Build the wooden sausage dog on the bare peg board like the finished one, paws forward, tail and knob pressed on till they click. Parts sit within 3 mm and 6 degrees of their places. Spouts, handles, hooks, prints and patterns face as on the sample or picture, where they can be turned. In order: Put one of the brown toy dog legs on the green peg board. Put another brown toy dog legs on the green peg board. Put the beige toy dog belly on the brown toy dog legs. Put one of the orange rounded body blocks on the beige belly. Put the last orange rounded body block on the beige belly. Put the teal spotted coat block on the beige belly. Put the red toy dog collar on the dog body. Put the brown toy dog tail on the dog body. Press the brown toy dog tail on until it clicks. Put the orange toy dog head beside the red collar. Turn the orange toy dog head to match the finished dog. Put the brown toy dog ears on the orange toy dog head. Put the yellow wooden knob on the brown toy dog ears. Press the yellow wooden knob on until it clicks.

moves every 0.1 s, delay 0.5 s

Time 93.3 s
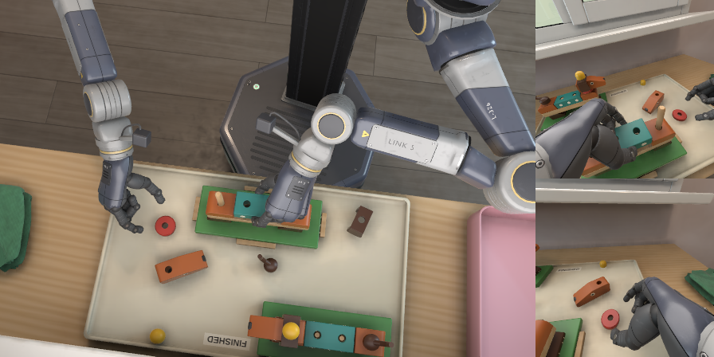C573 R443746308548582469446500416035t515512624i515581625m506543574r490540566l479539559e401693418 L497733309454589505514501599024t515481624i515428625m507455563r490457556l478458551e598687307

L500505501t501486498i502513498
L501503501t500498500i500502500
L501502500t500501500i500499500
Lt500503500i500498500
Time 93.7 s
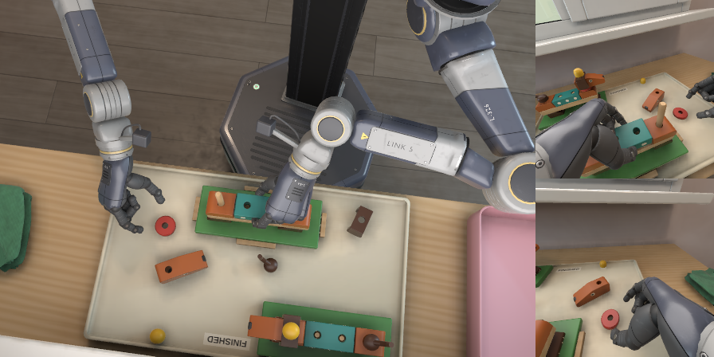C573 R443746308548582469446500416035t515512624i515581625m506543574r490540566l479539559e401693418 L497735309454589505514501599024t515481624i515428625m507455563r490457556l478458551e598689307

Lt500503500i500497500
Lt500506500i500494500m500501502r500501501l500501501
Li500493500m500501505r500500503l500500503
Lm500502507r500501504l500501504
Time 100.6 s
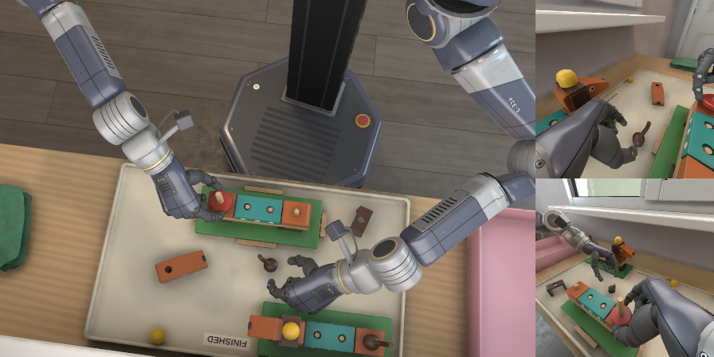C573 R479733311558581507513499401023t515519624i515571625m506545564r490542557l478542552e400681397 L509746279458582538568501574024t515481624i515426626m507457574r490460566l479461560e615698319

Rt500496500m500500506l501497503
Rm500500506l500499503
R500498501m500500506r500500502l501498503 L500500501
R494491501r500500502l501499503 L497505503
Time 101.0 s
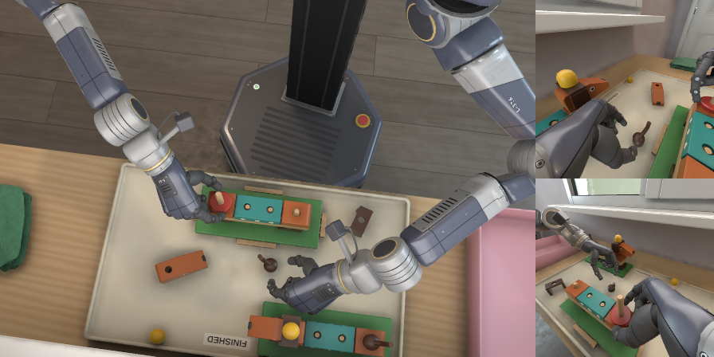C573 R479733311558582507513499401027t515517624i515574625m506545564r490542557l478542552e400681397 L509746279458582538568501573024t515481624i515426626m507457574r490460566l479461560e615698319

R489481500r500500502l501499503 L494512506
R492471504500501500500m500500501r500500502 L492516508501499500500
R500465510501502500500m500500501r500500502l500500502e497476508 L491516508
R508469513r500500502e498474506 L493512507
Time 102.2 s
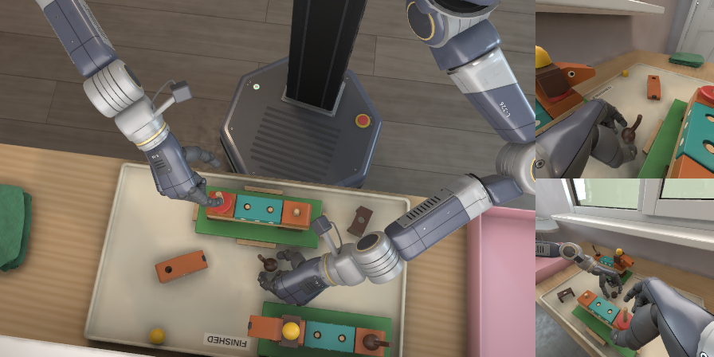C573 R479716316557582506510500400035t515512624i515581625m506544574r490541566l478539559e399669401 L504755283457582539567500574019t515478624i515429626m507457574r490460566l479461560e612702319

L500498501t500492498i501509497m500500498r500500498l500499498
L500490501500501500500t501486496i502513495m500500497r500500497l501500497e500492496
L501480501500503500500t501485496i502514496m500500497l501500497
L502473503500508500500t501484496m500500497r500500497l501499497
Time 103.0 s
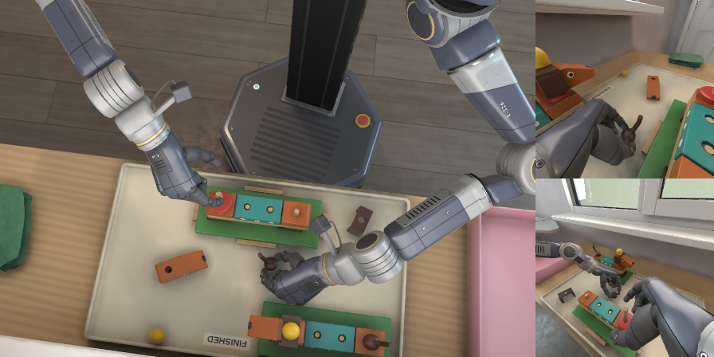C573 R479716316558581506510500401035t515512624i515581625m506544574r490540566l478539559e399669401 L504752284458582539568500573012t515474624i515437625m507456572r490460564l479461558e613699318

L507473515500517500500m500500497r500499497l500499498e496490494
L509478519500517500500e499493497
L511482523500516500500m500500497l500499498e501495499
R501499501 L512488525501516500500m500500497r500499499e501498500
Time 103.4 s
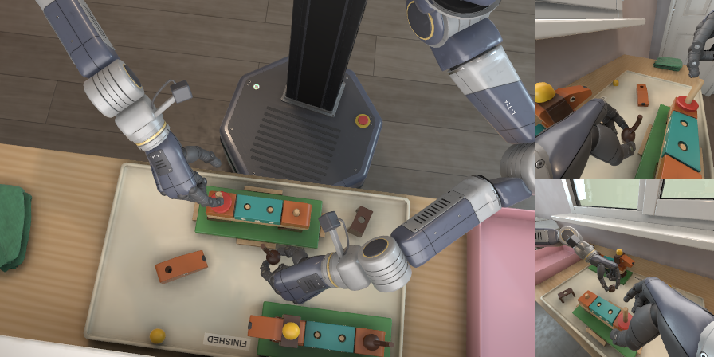C573 R479716316558582506510500401035t515512624i515581625m506544574r490540566l478539559e399669401 L505739286467582547581500558011t515473624i515436626m507456569r490460561l479461554e611696316

L512493525501515500500
L510499523500513500500m500499499r499499499l500499499
L509504519500509500500
L506504511500505500500
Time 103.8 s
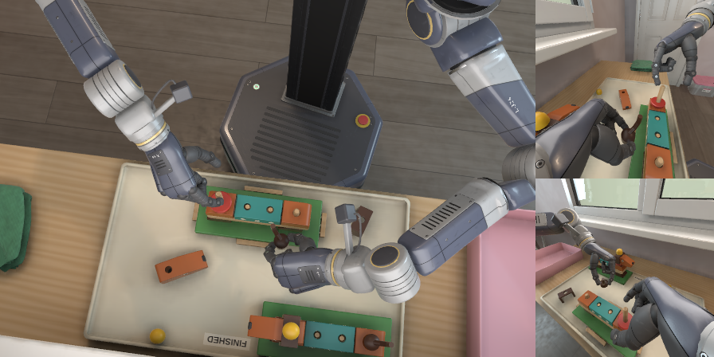C573 R479716316558581506510500401035t515512624i515581625m506544574r490540566l478539559e399669401 L509729294480582553593500536011t515473624i515436626m507456566r490459558l479460552e611692314

Lr500498499
L500500501
hold
hold
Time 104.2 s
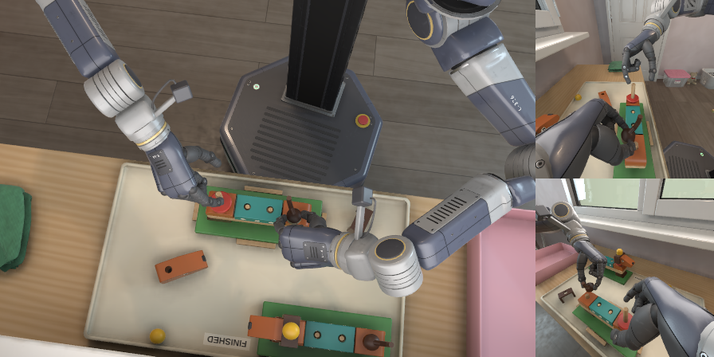C573 R479716316558581506510500401035t515512624i515581625m506544574r490540566l478539559e399669401 L514727304491582556599500516012t515473624i515436626m507456563r490458557l478459551e612694315

hold
L500500501501500500500
L499502500502500501500
L499504500502499501500
L500504501e498500499
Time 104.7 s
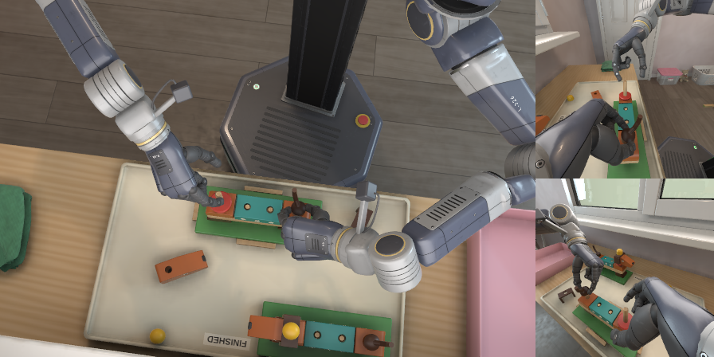C573 R479716316558582506510500401035t515512624i515581625m506544574r490540566l478539559e399669401 L515727305493582557599500513012t515473624i515436626m507455563r490457556l478458551e612694316

L500505501e499499499
L500505501500500500500
L500505502t501487497
L501504501t500494498i501507498
L501503501t499500500i500499500
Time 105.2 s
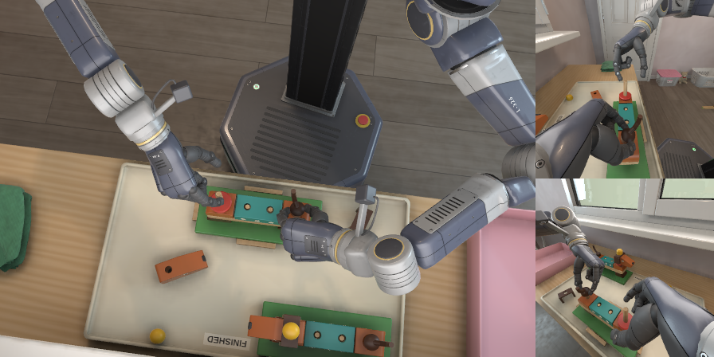C573 R479716316558582506510500401035t515512624i515581625m506544574r490540566l478539559e399669401 L515729305492580559599500514012t515473624i515436626m507455563r490457556l478458551e612695316

L500502501t500501500i500498500
Lt500502500i500497500
Lt501504500i500497500
Lt500508500i500492500m500501503r500502502l500501502
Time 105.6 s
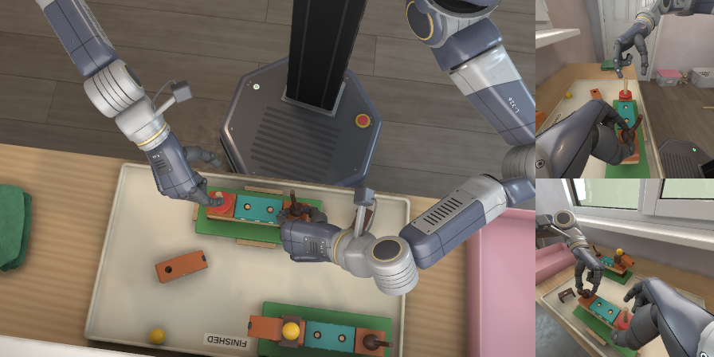C573 R479716316558582506510500401035t515512624i515581625m506544574r490540566l478539559e399669401 L515731306492580559599500514012t515473624i515436626m507455563r490457556l478458551e612696316

Lt500505500m500501507r500501504l500501503
Lm499502507r500502507l501502506
Lm499500506l501501503
R503499500499498500500t500505500i500495500 L501495498m499500505r500500504
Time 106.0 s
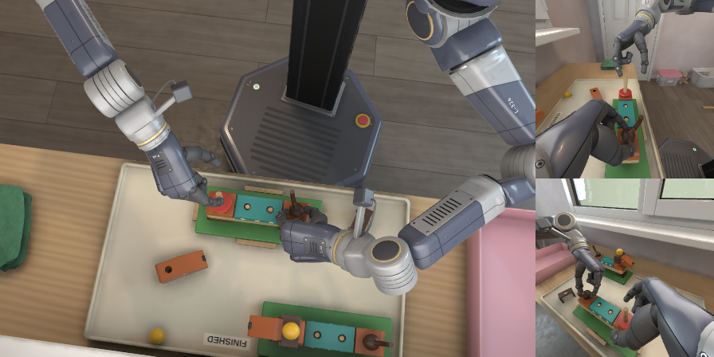C573 R479716316558582506510500401035t515512624i515581625m506544574r490540566l478539559e399669401 L515732306492580559599500514016t515475624i515433626m507455563r490457556l478458551e612696316

R509499497499493501500 L502485491r500500502l500500502
R513499495500488502500t500505500i500495500 L510479485r500500502
R515499494500484502500t500504500i500497500 L524477482e508486501
R515499494499482502500t500503500i500495500r500500499 L537479482500499500500r500500502l500500502e516486507
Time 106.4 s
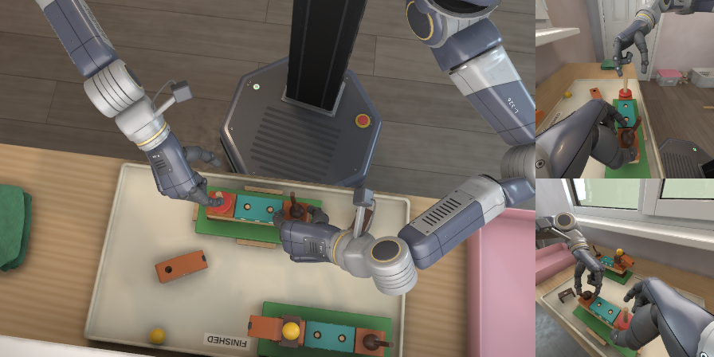C573 R479716316558582506510500401035t515512624i515581625m506544574r490540566l478539559e399669401 L515732306492580559599500514024t515481624i515426626m506457570r490459561l478460555e612696316

R516499494499481502500t500501500i500499500r501500500 L545482485500498500500r500501501e520490512
R516499494499482503500t500503500i500496500r500500499 L548486487500498500500r500501501e521494515
R516499495498482503500t500501500i500501500r500500501 L548489488500498500500e519495515
R515499495498482502500 L543491490e515496513
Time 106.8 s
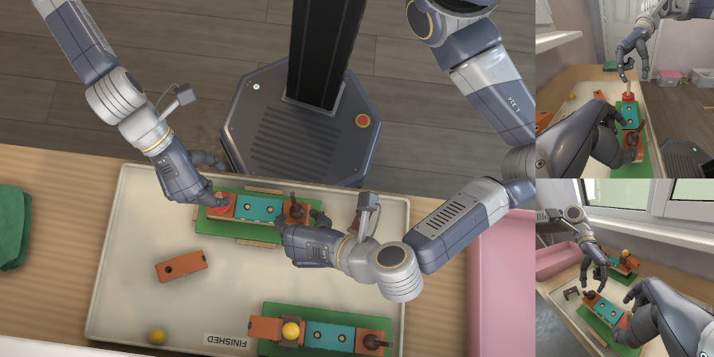C573 R483716314555583513523500403028t515517624i515576625m506544574r490540566l478539559e400674393 L518725301492580559599500514025t515481624i515425626m506457574r490459564l478460557e613692315

R515499494499482502500t500499500 L535493493500499500500l501501501e510497509
R515499494498482502500 L523496496e506496505
R516499495498482501500 L510498499e502497501
R515500495498482501500
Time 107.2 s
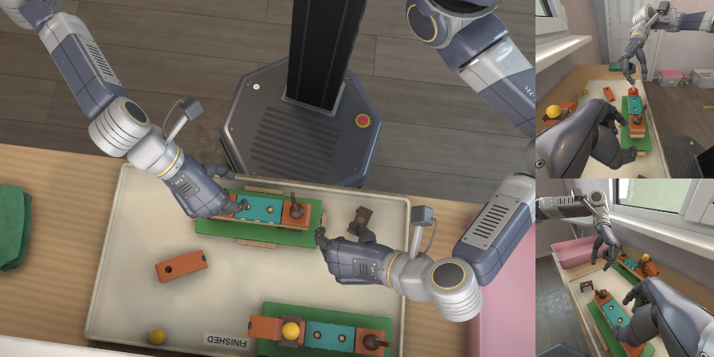C573 R489716312546585526549500413024t515520624i515573626m506544574r490540566l479539559e405678381 L537718293490581558599500517025t515481624i515425626m506457574r490460566l478460559e622689322

R515499495498482502500 L499499501
R515500496498482502500
R515500496497482501500e525496474
R515501495497482501500
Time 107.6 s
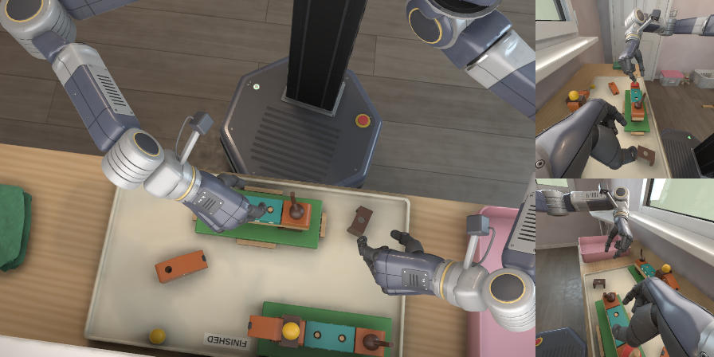C573 R496716309535587535572500430025t515519624i515574626m506544574r490540566l479539559e412680368 L551716290488580558598501518025t515481624i515425626m506457574r490460566l479461560e626687325

R515502495497482501500
R515503496498482501500
R514504497498482501500
R514505497497482500500
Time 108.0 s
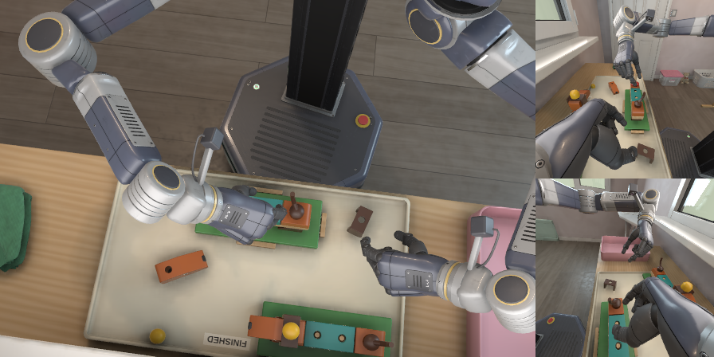C573 R502716307522588541588500453025t515519624i515574626m506544574r490540566l479539559e422680356 L551716290489580558598500518025t515481624i515425626m506457574r490460566l479461560e626687325

R513506497497482500500e533496482
R513507497498483500500
R513508497498485500500
R510507498498489500500
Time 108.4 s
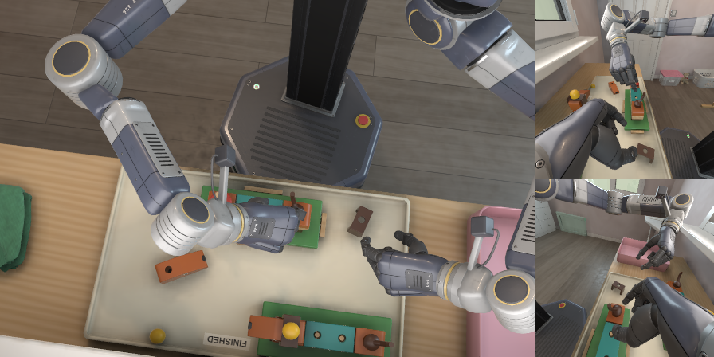C573 R508717304509590542598500479025t515519624i515574626m506544574r490540566l479539559e435680347 L551716290489580558598500518025t515481624i515425626m506457574r490460566l479461560e626687325

R504503499
R500500501
hold
hold
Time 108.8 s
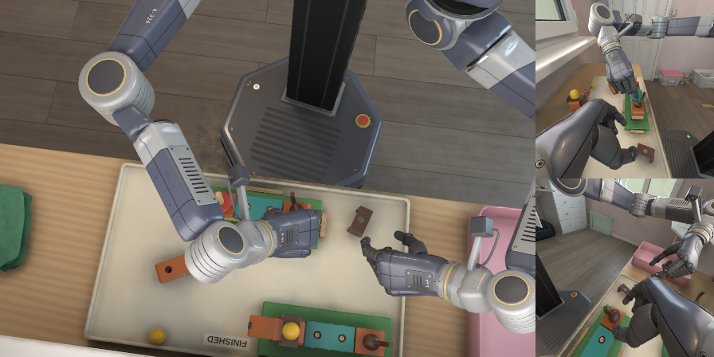C573 R514721302498592540600500506025t515519624i515574626m506544574r490540566l479539559e449679340 L551716290489580558598500518025t515481624i515425626m506457574r490460566l479461560e626687325

hold
hold
hold
hold
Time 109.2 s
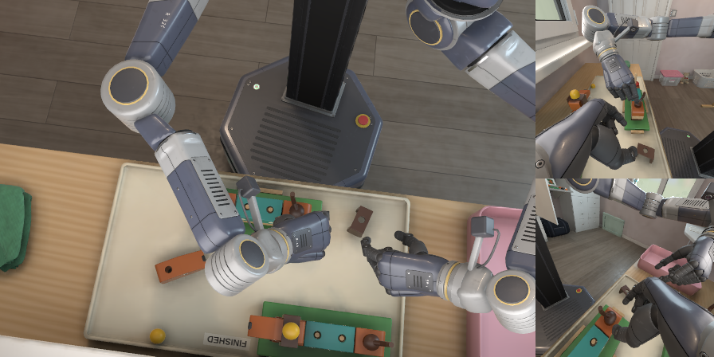C573 R516722301495592539599500513025t515519624i515574626m506544574r490540566l479539559e452679339 L551716290489580558598500518025t515481624i515425626m506457574r490460566l479461560e626687325

R499507504500498500500
R499514508500497500500
R499517510500497500500
R498517509500498500500
R498514507
R499509506t500504500i500495500
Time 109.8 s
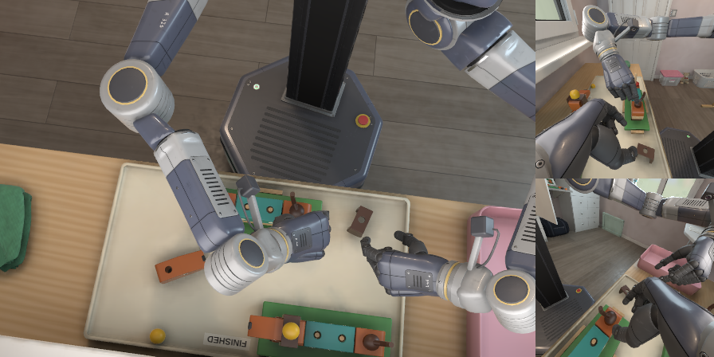C573 R516723302495592539599500513025t515519624i515574626m506544574r490540566l479539559e452680339 L551716290489580558598500518025t515481624i515425626m506457574r490460566l479461560e626687325

R499505504t500505500i500494500
R499503503t500505500
R499501502t500504500i500494500
Rt500504500i500494500
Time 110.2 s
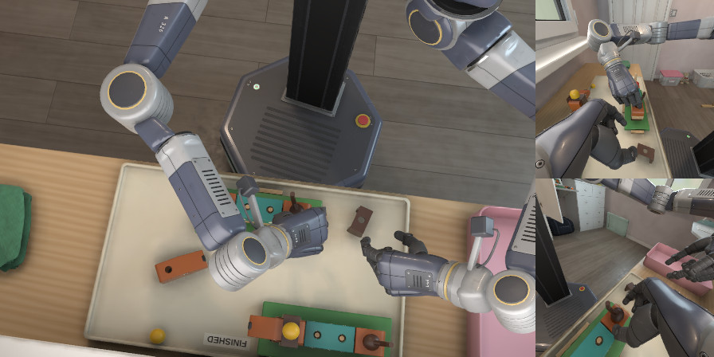C573 R515731305494592539599500516025t515519624i515574626m506544574r490540566l479539559e450684340 L551716290489580558598500518025t515481624i515425626m506457574r490460566l479461560e626687325

Rt500504500i500494500
Rt500504500i500499499
Rt499500500i500496499
Rt500505499i501491498m500500499r500500499
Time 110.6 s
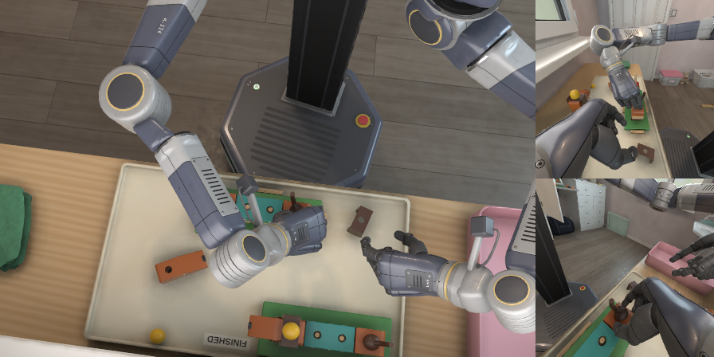C573 R515732306494592539599500517017t515524624i515568626m506544574r490540566l479539559e449686341 L551716290489580558598500518025t515481624i515425626m506457574r490460566l479461560e626687325

R499499501500504500500t501511497i502486496m500500497r500500497l501501498e495496502
R498498501500509500500t501514496i502483495
R497498501499514500500t501514496m500500497r500500497l501501497 L498500502
R497499501499517500500m500500497r500500497
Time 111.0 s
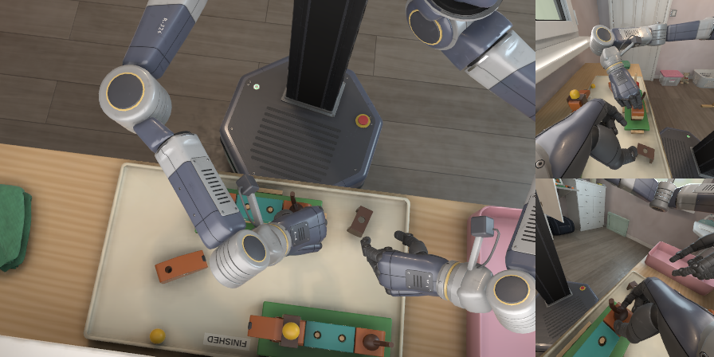C573 R515732306494592539599500516013t515527625i515566626m506544574r490540566l479539559e449686341 L551716290489580558598500518025t515481624i515425626m506457574r490460566l479461560e626687325

R497499501500518499500m500500497r500500497l500500498 L499499501
R498500501500519499500m500500497r500500497l500500498
R498500501500519500500m500500497r500500497l500500498
R498499502500519500500e480499512
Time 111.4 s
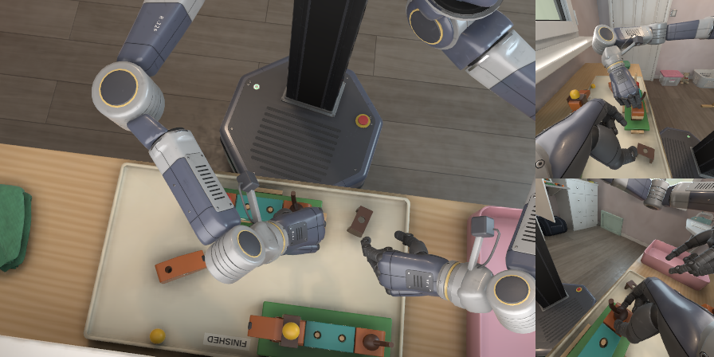C573 R515732306498592539600500504011t515528624i515565625m506544571r490540564l479540557e444685343 L551716290489580558598501518025t515481624i515425626m506457574r490460566l479461560e626687325

R498499502500518500500m500500497r500501497l500501498
R498499502500518500500
R498500502500519500500m500500497l500501498
R498500502499519500500m500501498r499501499e484493512
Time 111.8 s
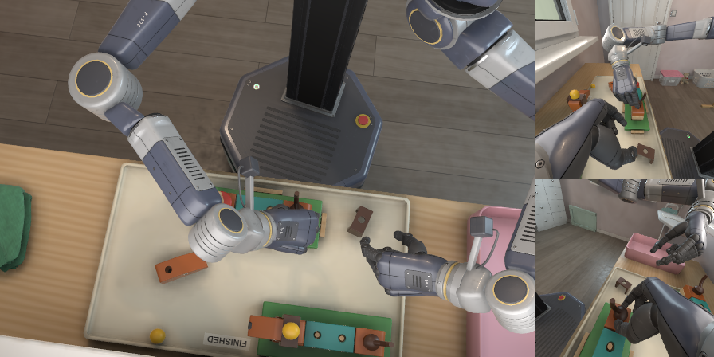C573 R515732306509592538597500476011t515528624i515565626m506544567r490540560l479540554e434687348 L550716290489580558598500518025t515481624i515425626m506457574r490460566l479461560e626687325

R498499502499518500500
R498499502500518499500
R498499502500518499500r500501499l500501499
R498499502500518500500e492482506
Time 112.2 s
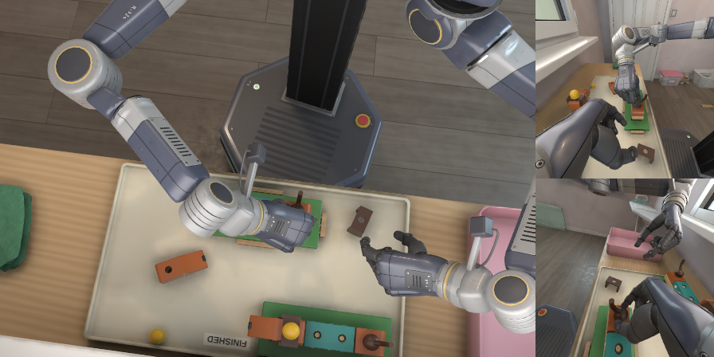C573 R515732306519592534587500450011t515528624i515564625m507544564r490541557l479541552e426686354 L551716290489580558598501518025t515481624i515425626m506457574r490460566l479461560e626687325

R499499502500518500500
R499500502500519500500
R499500503500519500500
R499499502500519500500e501475500
